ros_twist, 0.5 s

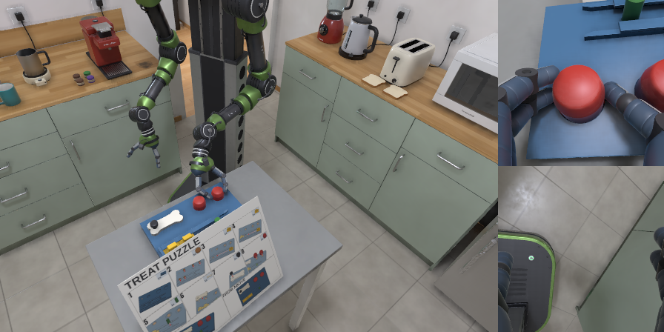R 277 -205 721, 32 -22 -92, 21 -93 29, 126, tips 0 -75 146, 12 74 147, -12 74 147. L 426 290 900, 36 73 -58, 83 -53 -16, 40, tips 0 28 145, 12 -28 146, -12 -30 147. Base. Camera 1088 693 1826, -65 -27 -71, -43 90 4

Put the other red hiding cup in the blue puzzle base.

right_twist: {linear: {x: 0.000, y: 0.000, z: 0.000}, angular: {x: 0.00, y: 0.00, z: 0.00}}
right_gripper: {position: 0.126}
right_thumb: {thumb_x: 0.000, thumb_y: 0.000, thumb_z: 0.000}
right_index: {index_x: 0.000, index_y: 0.000, index_z: 0.000}
right_middle: {middle_x: 0.000, middle_y: 0.000, middle_z: 0.000}
left_twist: {linear: {x: 0.000, y: 0.000, z: 0.000}, angular: {x: 0.00, y: 0.00, z: 0.00}}
left_gripper: {position: 0.054}
left_thumb: {thumb_x: 0.000, thumb_y: 0.038, thumb_z: 0.006}
left_index: {index_x: 0.000, index_y: -0.032, index_z: 0.003}
left_middle: {middle_x: 0.000, middle_y: -0.041, middle_z: 0.006}
cmd_vel: {linear: {x: 0.000, y: 0.000}, angular: {z: 0.000}}
